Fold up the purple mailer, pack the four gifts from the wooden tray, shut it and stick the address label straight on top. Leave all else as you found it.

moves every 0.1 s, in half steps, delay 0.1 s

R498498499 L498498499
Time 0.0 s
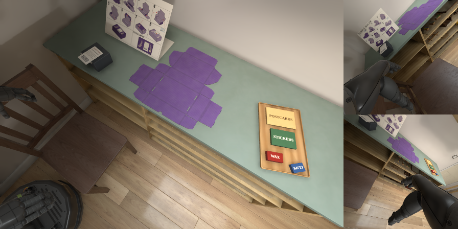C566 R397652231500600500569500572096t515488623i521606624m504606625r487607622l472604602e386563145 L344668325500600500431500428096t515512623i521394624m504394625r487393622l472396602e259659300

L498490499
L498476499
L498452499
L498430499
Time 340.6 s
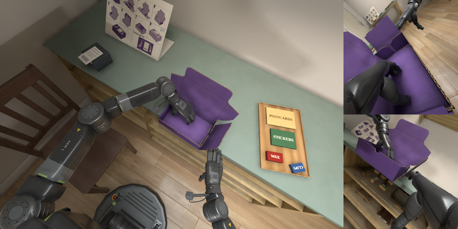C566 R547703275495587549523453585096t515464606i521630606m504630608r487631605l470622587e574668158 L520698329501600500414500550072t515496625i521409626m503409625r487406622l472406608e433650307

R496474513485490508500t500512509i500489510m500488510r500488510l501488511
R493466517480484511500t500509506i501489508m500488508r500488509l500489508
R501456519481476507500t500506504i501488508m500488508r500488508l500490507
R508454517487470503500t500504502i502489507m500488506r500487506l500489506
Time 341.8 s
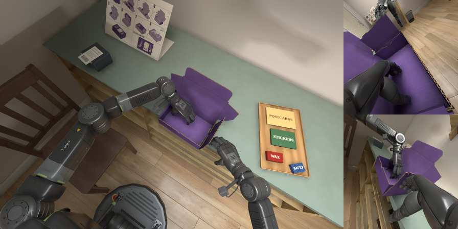C566 R554682284478592532469462587073t515495625i521582626m504584626r488583621l473590609e579652171 L520698329501600500414500550072t515496625i521409626m503409625r487406622l472406608e433650307

R494484542510462493500t500510500m500496500l500495500
R491492545508462494500t500511500l500496500
R487500546506462493500t500511500
R483508547502462494500t500503500i500499500m500498500l500499500
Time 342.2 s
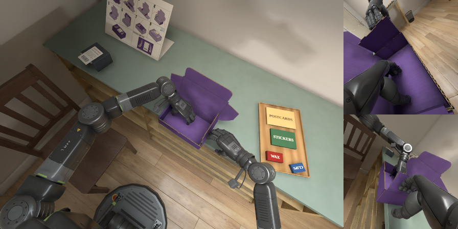C566 R553679293474591531446459573054t515509625i521575625m504579626r488580621l473582609e577656184 L520698329501600500414500550072t515496625i521409626m503409625r487406622l472406608e433650307

R481520547498464493500t501514499i500497500m500496499e475502589
R479532544496468493500t500502500i500509501m500502500e472498584
R482542534493474490500i500513501
R487546523491482487500i500515501
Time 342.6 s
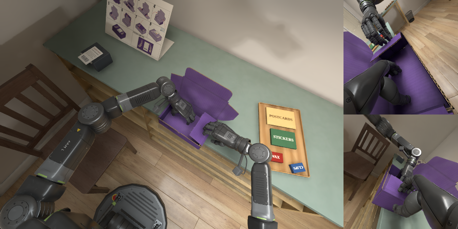C566 R549682301470592524428461558044t515517625i521574625m504578625r488580621l473582609e573657201 L520698329501600500414500550072t515496625i521409626m503409625r487406622l472406608e433650307

R492538512489490487500i500506500
R496528505493496490500i500499500
R499516502496498493500i500496500
hold
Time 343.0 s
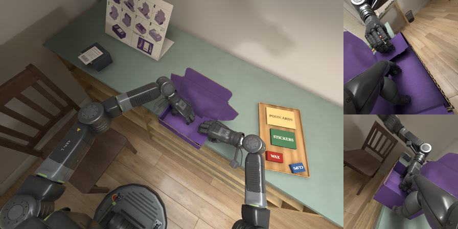C566 R548689303475595518422469554052t515514625i521582625m504581625r488580621l473582609e569657209 L520698329501600501414500550072t515496625i521408626m503409625r487406622l472406608e433650307

Rm500498501
R501504498i500498500
Ri500497500m500498500
Rt500503500i500499500m500499500r500497500l500497500
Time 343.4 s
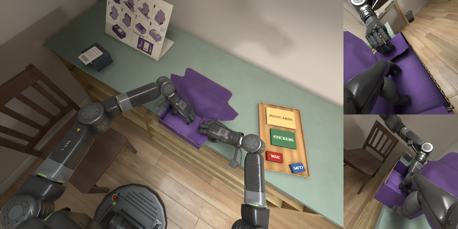C566 R548689303475595518421470554051t515514625i521581625m504580626r488580621l473582609e569657209 L520698329501600501414500550072t515496625i521408626m503409625r487406622l472406608e433650307

R500506500497500497500t500505500i500501500r500495500l500495500
R500506500495500496500r500495500l500495500
R499508502493502494500t500505500r500495500l500495500
R499510502494502492500t500505500r500501500l500495500
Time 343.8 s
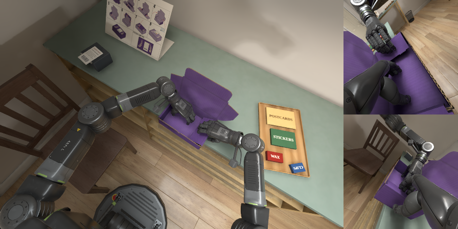C566 R548689303476596516421471554047t515518625i521581625m504580626r488576621l473577609e568656210 L520698329501600501414500550072t515496625i521408626m503409625r487406622l472406608e433650307

R499512502494500490500t500505500r500501500l500495500
R499514502493500490500t500505500l500495500
R499514502492500492500t500505500l500495500
R499512502492500492500t500505500l500495500
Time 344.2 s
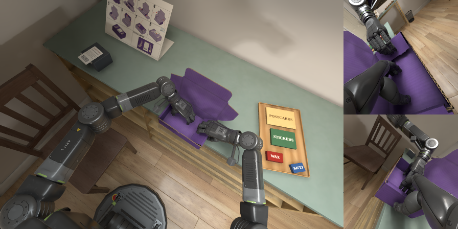C566 R548691304482597513419478555041t515524625i521581625m504580626r488577621l473570609e568655211 L520698329501600501414500550072t515496625i521408626m503409625r487406622l472406608e433650307

R501512502494502492500t500507498i500496500m500497499r500499500l500507500
R502510501
R502510499497500495500t500507498i500495500m500496500l500506500
R502510499t500507499r500498500
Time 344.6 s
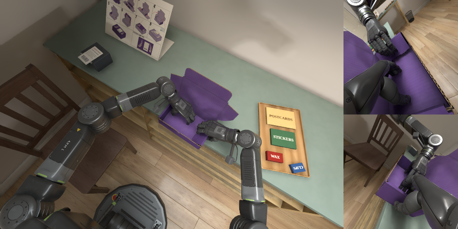C566 R548692304485598510419482555037t515527624i521579626m504579625r488577621l473575609e567654213 L520698329501600501414500550072t515496625i521408626m503409625r487406622l472406608e433650307

R502510499t500507499m500497500
R502510499497502497500t500509498i500496499m500497499
R502510499t501510498i500495499m500496499r500499500
R502508499i500495499m500496499
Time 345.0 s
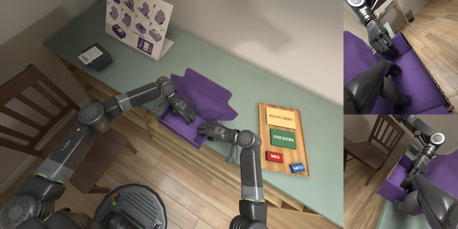C566 R549693303487599509418484555030t515531623i521576625m504576625r488575621l473576609e567654213 L520698329501600501414500550072t515496625i521408626m503409625r487406622l472406608e433650307

R502508499t501510498i500495500m500496500r500499500
R502508499499502498500t501510497i500494499m500496499r500498500
R503508497t501511497i500494499m500496500
R503506497t501511497i500493499m500496500r500498500
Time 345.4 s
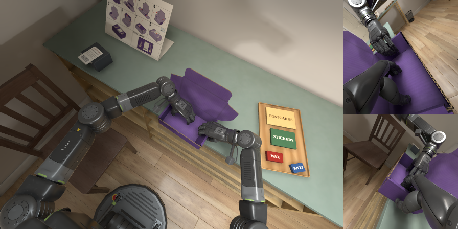C566 R550694303488599509418485556022t515535623i521573625m504573624r488573621l473576609e567654213 L520698329501600501414500550072t515496625i521408626m503409625r487406622l472406608e433650307

R502506499t501511497m500496499r500498500
R503506497498500499500t501511497i499492499m500494499
R505506497t501512496i499491498m500493498r500497500
R505506495t501513496i499489498
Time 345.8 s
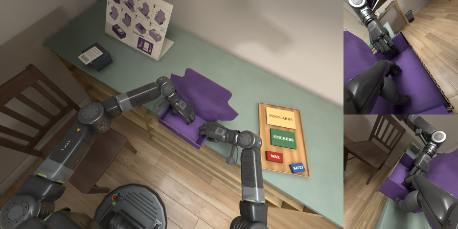C566 R550694302488599508418485555020t515538622i521573625m504573625r488572621l473576609e567654212 L520698329501600501414500550072t515496625i521408626m503409625r487406622l472406608e433650307

R507506496t502514495m500492498r500497499l500499500
R507504496t502515494i500488497r500496499
R508500494
R510498494t502516494i500486497m501491498
